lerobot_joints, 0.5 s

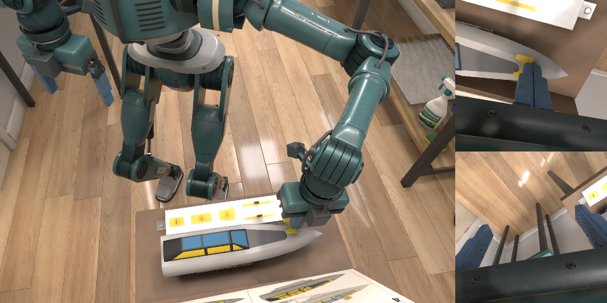R joints 106 14 -79 103 -72 100 -88, 352 11 282, 0 0 -100, 0 100 0, 110. L joints 30 77 -25 96 -95 92 -143, 413 462 107, 5 -12 -99, -42 90 -13, 0. Torso joints 348. Base. Camera 716 417 743, -55 -17 -82, -29 96 -1
{"right_j1.pos": 105.7, "right_j2.pos": 13.8, "right_j3.pos": -79.2, "right_j4.pos": 102.6, "right_j5.pos": -71.7, "right_j6.pos": 100.4, "right_j7.pos": -88.0, "right_grip.pos": 100, "left_j1.pos": 30.1, "left_j2.pos": 76.8, "left_j3.pos": -25.4, "left_j4.pos": 96.3, "left_j5.pos": -94.7, "left_j6.pos": 91.9, "left_j7.pos": -142.6, "left_grip.pos": 0, "t1.pos": 348.0, "forward.pos": 0.0, "left.pos": 0.0, "turn_left.pos": 0.0}

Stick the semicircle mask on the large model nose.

{"right_j1.pos": 105.7, "right_j2.pos": 13.8, "right_j3.pos": -79.2, "right_j4.pos": 102.6, "right_j5.pos": -71.7, "right_j6.pos": 100.4, "right_j7.pos": -88.0, "right_grip.pos": 100, "left_j1.pos": 32.4, "left_j2.pos": 73.6, "left_j3.pos": -26.4, "left_j4.pos": 93.4, "left_j5.pos": -97.1, "left_j6.pos": 93.1, "left_j7.pos": -143.6, "left_grip.pos": 0, "t1.pos": 348.0, "forward.pos": -0.1, "left.pos": 0.0, "turn_left.pos": 0.0}
